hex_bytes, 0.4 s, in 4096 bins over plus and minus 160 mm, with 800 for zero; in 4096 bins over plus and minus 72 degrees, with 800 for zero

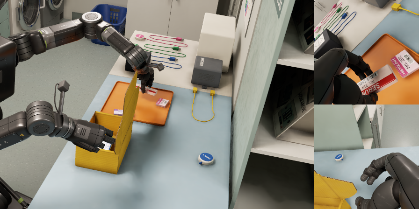R -79 748 1027, 22 67 71, 95 0 -30, 30, tips 15 24 124, 23 69 125, 7 70 125, -10 40 66, -21 39 59. L 60 915 1640, 2 100 2, -37 3 -93, 29, tips 15 -24 124, 24 -67 125, 6 -68 125, -9 -40 58, -21 -40 53. Base. Camera 1853, 6 52 85, 99 -12 0

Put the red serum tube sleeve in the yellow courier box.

7FC8027FE800800800B09800800800800800800800800800800800800800800800758C496A4800805A0DDA08008008008008008008008008007F67EC7E97FB7F47F4800800800
